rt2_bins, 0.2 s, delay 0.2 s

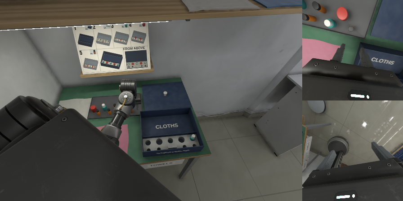R 437 -486 409, 0 0 -100, 0 -100 0, 110. L 461 466 119, 7 7 -100, 69 -73 0, 46. Base. Head 38 50. Camera 111 47 830, 51 39 -77, 61 -79 0

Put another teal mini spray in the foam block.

0 128 128 128 128 128 128 0 121 153 121 128 126 128 142 128 128 128 128 128
